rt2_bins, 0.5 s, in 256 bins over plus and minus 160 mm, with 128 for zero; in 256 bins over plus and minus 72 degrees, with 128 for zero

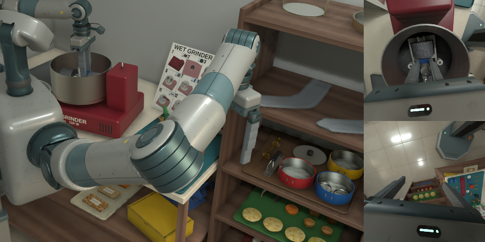R 401 -450 386, 0 0 -100, 0 100 0, 128. L 441 412 198, 2 -3 -100, -78 -63 0, 30. Base. Camera -260 -1080 1012, 54 66 -53, 80 -60 7

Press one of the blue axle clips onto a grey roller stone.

0 128 128 128 128 128 128 0 128 128 157 128 128 128 165 128 128 128
